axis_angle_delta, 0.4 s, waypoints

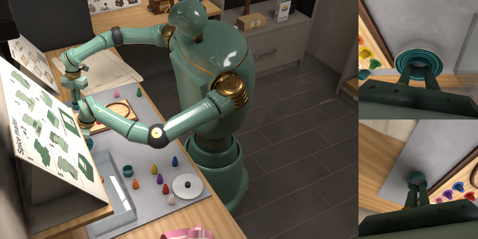R 588 -310 54, 13 16 -98, -76 65 0, 7. L 650 -14 52, 31 -12 -94, 35 94 0, 31. Base. Camera 729 1056 1084, -33 -66 -67, -89 45 0

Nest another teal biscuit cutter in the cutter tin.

right position: 0.0 0.0 -2.0; gripper: 0.9
left position: -0.1 0.0 -1.2; rotation: -0.34 -0.82 -0.46 0.1; gripper: 3.2
base: 0.0 0.0 0.0
